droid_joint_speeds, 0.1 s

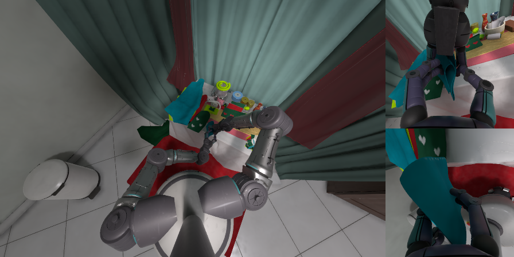R joints 118 42 17 105 116 8 -15, 366 -212 122, 33 33 -88, -62 -63 -47, 3, tips 0 -5 96, 8 5 97, -8 12 97. L joints 63 -15 65 75 -23 60 -9, 332 -209 148, 76 -62 -19, -62 -62 -47, 28, tips 0 20 96, 8 -19 97, -8 -19 97. Torso joints 21. Camera 43 -16 824, 46 -12 -88, -25 -97 0

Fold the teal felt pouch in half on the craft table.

[0.00, 0.00, 0.00, 0.00, 0.00, 0.00, 0.00, 1.00, 0.000, 0.000, 0.000, 0.000, 0.000, 0.000, 0.000, 0.000, 0.000, 0.02, -0.02, 0.01, -0.12, 0.00, -0.11, 0.04, 0.74, 0.000, -0.026, 0.000, 0.000, 0.026, 0.000, 0.000, 0.026, 0.000, 0.000]
